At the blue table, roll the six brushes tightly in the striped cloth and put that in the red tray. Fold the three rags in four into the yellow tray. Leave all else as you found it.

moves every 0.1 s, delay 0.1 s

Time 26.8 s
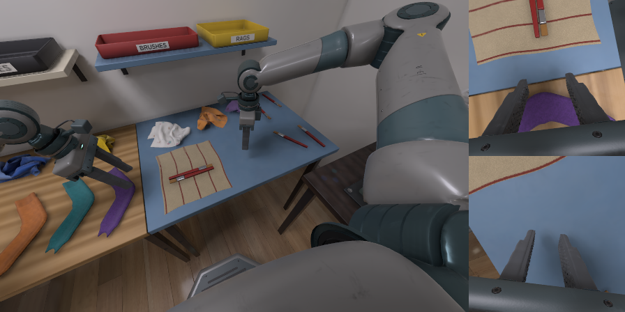C549 R510615362499600500512500599037e589524350 L410611318532594513538500408059e338557242 E477549

R547499519501514499500e535507484
R546501519501513499500e533509484
R546502521500513500500e533510483
R547503522500514500500e531511483
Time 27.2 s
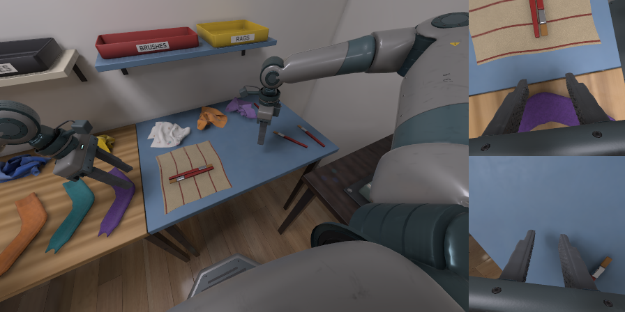C549 R527616369500600500528500596037e604526344 L410611318532594513538500408059e338557242 E477549

R548505523500515499500e529515484
R547506523501515499503e527521485
R545507522501514499500
R543507522500513500500
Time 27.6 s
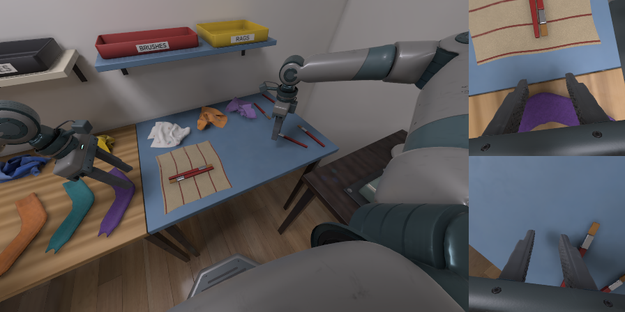C549 R544618378500600500546500589040e615532337 L410611318532594513538500408059e338557242 E477549

R539506520500512500500
R535505518500511500500
R529504514501509499500
R523503511501507499500
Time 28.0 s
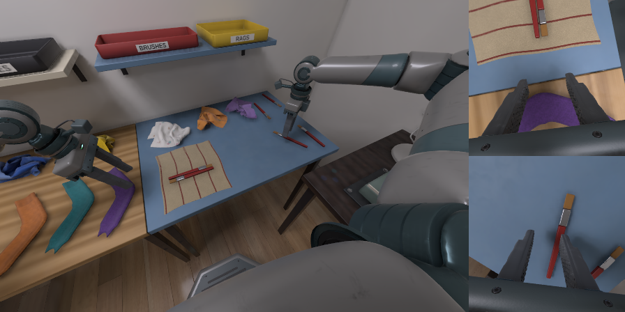C549 R558620385499600499558501581040e622537332 L410611318532594513538500408059e337557242 E477549

R513501506
R506500503
hold
hold
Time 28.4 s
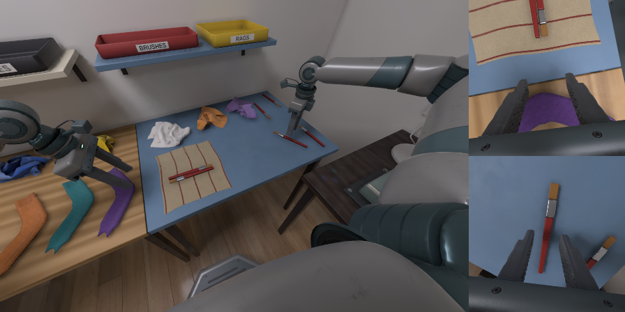C549 R563621388500600500562500578040e624539331 L410611318532594513538500408059e337557242 E477549

hold
hold
hold
R498499498
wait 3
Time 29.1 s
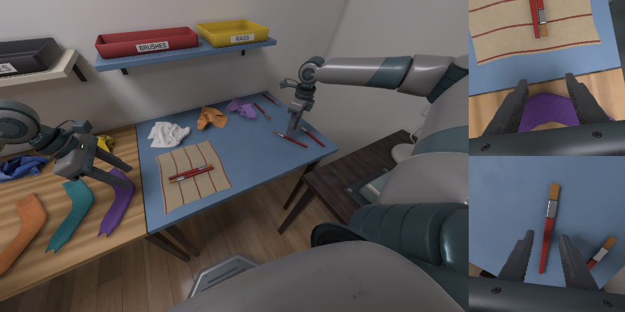C549 R563621388500600500562500579040e624539331 L410611318532594513538500408059e338557242 E477549

hold
R500503499
R500508499500501500496
R500514499
R500517499
